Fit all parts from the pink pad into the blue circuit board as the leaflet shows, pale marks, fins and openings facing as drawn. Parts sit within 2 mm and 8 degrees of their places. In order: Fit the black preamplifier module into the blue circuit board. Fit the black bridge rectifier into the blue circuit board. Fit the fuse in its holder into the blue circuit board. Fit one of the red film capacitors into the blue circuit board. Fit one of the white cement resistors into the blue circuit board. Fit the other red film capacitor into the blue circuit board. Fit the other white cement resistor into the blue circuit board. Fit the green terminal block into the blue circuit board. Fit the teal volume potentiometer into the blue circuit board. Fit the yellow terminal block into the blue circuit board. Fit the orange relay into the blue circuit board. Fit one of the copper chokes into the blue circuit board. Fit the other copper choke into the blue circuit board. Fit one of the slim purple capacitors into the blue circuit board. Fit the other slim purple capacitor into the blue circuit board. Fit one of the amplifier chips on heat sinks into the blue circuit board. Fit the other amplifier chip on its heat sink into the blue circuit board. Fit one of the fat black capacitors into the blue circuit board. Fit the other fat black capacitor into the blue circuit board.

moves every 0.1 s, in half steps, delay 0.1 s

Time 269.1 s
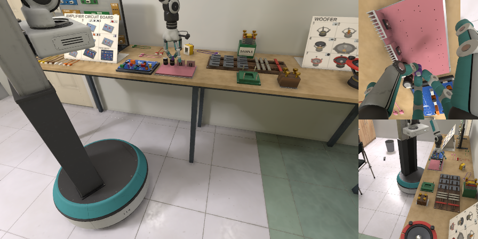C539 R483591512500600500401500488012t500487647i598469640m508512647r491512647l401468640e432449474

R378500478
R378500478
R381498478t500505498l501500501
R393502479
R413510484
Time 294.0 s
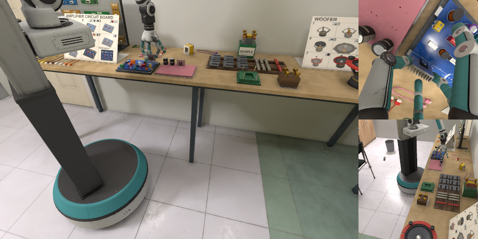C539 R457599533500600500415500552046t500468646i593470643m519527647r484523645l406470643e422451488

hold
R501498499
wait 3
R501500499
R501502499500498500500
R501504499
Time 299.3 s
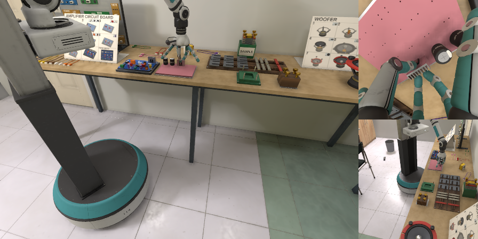C539 R504602525500600500524500597019t500482646i611464631m510514647r490514647l387463629e444468482

R499500499t500505500m497495499r503495499
Rt500502499m499498499r501498499
Rt500505497i499500500m497496497r503496497l503501503
Rt500507495i496501504m497495496r504494496l506502505
R499498499t500507496i493502506l506502505
R499492499t500507496i494502505m497494497l506502505
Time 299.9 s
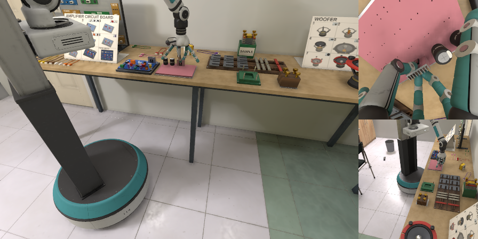C539 R503602525500600500524500597014t500484646i607465634m508512646r492512647l392465633e444469482

R499484499t500507497i494502505l506502505
R500476497r503494497l506502505
R500468497i497501502l506502504
R500452497i498501502l506502504
R499436499l506502504
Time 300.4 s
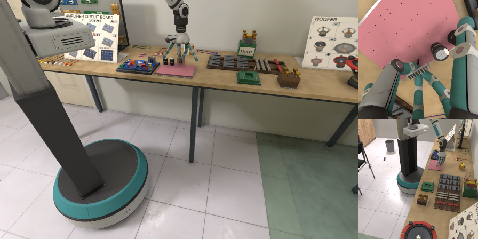C539 R503597525500600500524500597014t500484647i601467639m508512646r492512647l399467639e441464481

R493438499i498501501m498495498l507502504
R482452502i499500501l507502504
R459472505
R431488509r502494497l505502502
R403496515
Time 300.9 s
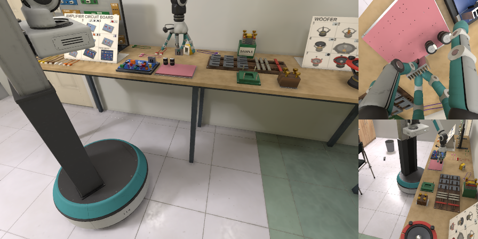C539 R495585526500600500524500597014t500484647i597468642m508512647r492512647l408470644e434454479

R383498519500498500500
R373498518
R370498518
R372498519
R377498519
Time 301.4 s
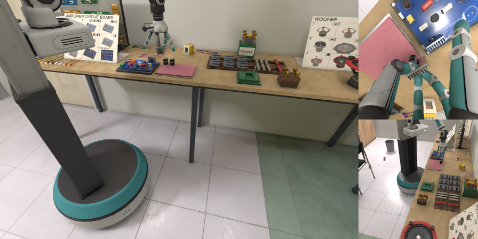C539 R462585532501600500523500597014t500484647i598468641m508512647r492512647l411471645e418444482

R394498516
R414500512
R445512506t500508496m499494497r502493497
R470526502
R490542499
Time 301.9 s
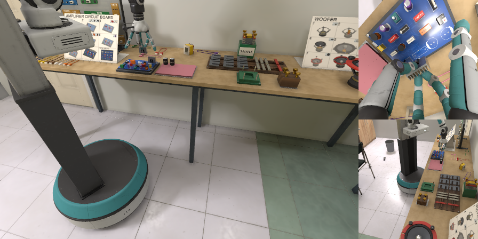C539 R442587535501600500523500597014t500484647i598468641m509512647r492512647l411471645e410442485

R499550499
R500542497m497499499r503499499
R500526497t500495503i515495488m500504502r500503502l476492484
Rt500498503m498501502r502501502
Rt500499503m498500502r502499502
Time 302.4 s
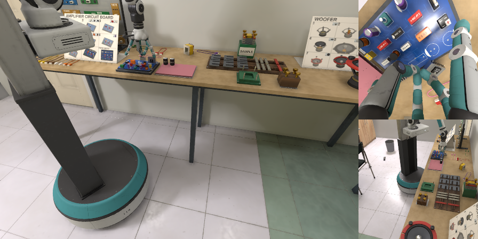C539 R441597535500600500523500597007t500489645i607465634m508509646r493508646l394466635e413447490

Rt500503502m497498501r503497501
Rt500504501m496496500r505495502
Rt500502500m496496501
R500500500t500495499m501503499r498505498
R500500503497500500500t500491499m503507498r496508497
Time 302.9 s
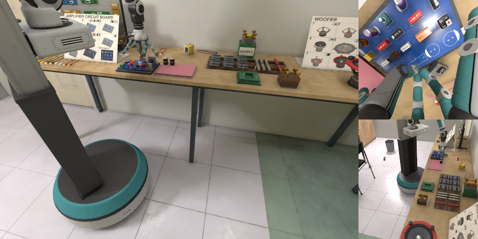C539 R441597535500600500523500597001t500492647i613463629m507506649r494506651l387463629e413447490

R500502508494500500500t500488500m507513501r493512498
R500502514493498502500t500488500m507511499r491515500
R500504517490498502500t500488501m507510500r492511499
R501506520489498503500t500489500m506509499r493510499
R501506523489498503500t500489500m507510500r493509499
